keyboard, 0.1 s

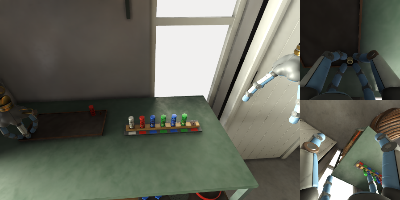R 498 347 458, 0 100 0, -99 0 10, 195, tips 0 -110 179, 109 0 179, 0 109 179, -109 0 179. L -675 624 520, 0 100 0, 75 0 -66, 33, tips 0 26 178, 26 0 179, 0 -26 179, -26 0 179. Base. Camera 659, 0 61 79, 100 0 0

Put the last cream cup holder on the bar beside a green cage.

L> x8
